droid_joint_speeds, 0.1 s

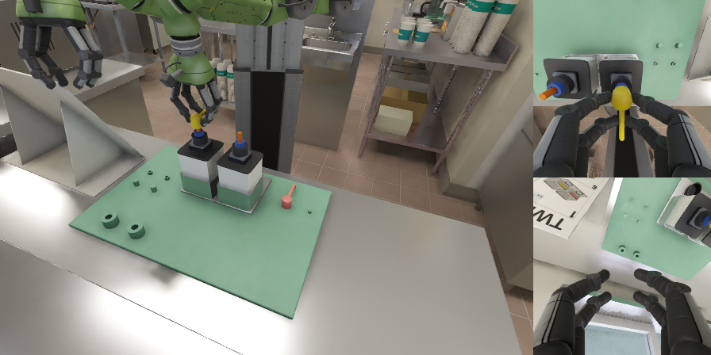R joints 28 -11 81 57 129 148 4, 509 -384 1155, 28 2 -96, -5 100 0, 33, tips 18 -24 147, 18 25 147, -18 24 146, -18 -24 147. L joints -46 15 66 19 134 133 -115, 424 -169 1046, -9 3 -100, -39 -92 1, 23, tips 19 18 146, 18 -20 145, -18 -10 143, -18 10 143. Torso joints 845. Base. Camera 1013 -21 1353, -77 2 -64, 0 100 4

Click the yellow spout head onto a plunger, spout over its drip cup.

[0.00, -0.01, 0.01, 0.00, 0.00, 0.01, 0.00, 0.74, 0.000, 0.000, 0.000, 0.000, 0.000, 0.000, 0.000, 0.000, 0.000, 0.000, 0.000, 0.000, 0.00, -0.01, 0.01, 0.00, 0.00, 0.01, 0.00, 0.80, 0.000, 0.022, 0.003, 0.000, -0.015, 0.004, 0.000, -0.019, 0.005, 0.000, 0.011, 0.006, 0.000, 0.000, 0.000, 0.00]
